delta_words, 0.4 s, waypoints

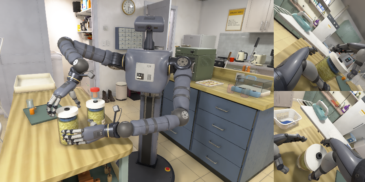R -316 339 722, 0 100 1, -62 1 -79, 96, tips 17 -19 120, 21 112 121, 4 113 121, -13 113 118, -28 108 100. L -258 397 683, -83 9 55, 55 0 83, 96, tips 15 22 118, 21 -116 119, 4 -116 119, -13 -117 116, -28 -114 95. Base. Camera 502, 1 31 95, 100 -4 0

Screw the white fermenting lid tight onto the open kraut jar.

R down 1 away 1 ccw 42t499500500i500501500m500500500r500499500l499502499 L left 22 down 7 away 14 tipaway 0t500500500i500500499m500500500r500499499l500500500
